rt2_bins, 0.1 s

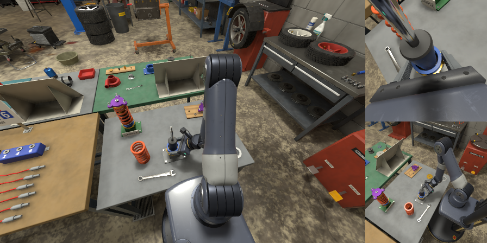R 382 82 100, 38 64 -67, 86 -51 0, 78. Base. Head -16 52. Camera 14 133 802, 60 -17 -79, -27 -96 0

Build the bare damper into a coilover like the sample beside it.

0 129 128 128 128 128 128 39 128 128 128 128 128
